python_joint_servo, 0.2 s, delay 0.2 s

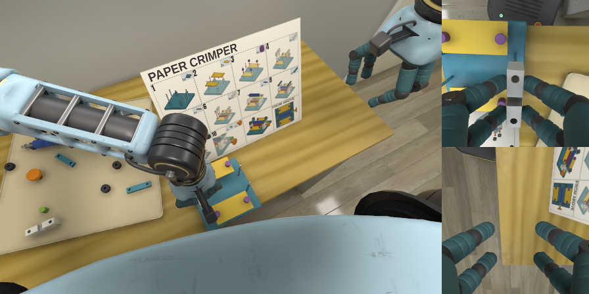R joints 101 91 -76 130 106 -109 28, 323 -343 305, 0 0 -100, 97 24 0, 40, tips 19 -28 131, 19 28 131, -19 28 131, -19 -28 132. L joints 93 18 -104 131 -97 78 -143, 251 8 131, 0 -1 -100, -24 97 -1, 10, tips 18 13 130, 19 -14 131, -19 -15 131, -19 12 131. Torso joints 763. Base. Head -13 63. Camera 114 -16 602, 44 -10 -89, -22 -98 0
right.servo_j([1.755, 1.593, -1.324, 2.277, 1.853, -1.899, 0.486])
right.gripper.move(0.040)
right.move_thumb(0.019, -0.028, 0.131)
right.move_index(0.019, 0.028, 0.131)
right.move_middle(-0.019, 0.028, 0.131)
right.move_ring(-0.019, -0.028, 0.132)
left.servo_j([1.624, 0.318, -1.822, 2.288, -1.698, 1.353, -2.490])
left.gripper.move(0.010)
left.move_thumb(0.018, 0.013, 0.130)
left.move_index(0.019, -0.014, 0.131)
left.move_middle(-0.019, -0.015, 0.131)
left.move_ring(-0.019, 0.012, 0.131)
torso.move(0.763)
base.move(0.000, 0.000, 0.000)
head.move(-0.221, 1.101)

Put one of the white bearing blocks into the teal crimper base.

left.servo_j([1.600, 0.306, -1.857, 2.269, -1.742, 1.332, -2.484])
left.gripper.move(0.000)
left.move_thumb(0.018, 0.002, 0.125)
left.move_index(0.019, 0.005, 0.122)
left.move_middle(-0.019, 0.005, 0.122)
left.move_ring(-0.019, -0.007, 0.122)
